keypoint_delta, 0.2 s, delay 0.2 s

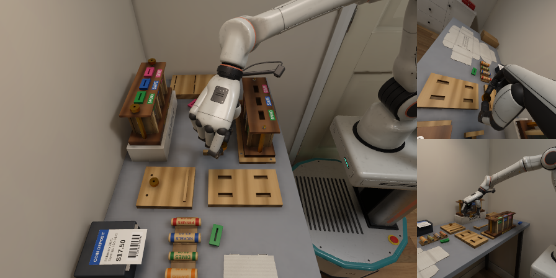R 19 495 421, -4 100 -3, -43 -5 -90, 10, tips 24 44 155, 26 86 156, 9 64 89, -14 61 79, -31 60 72. Base. Camera 620, -2 73 68, 100 3 0

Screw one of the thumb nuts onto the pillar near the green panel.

R585477547494499492524500506t502510496i502490496m500500500r500500500l501500500 B500500500
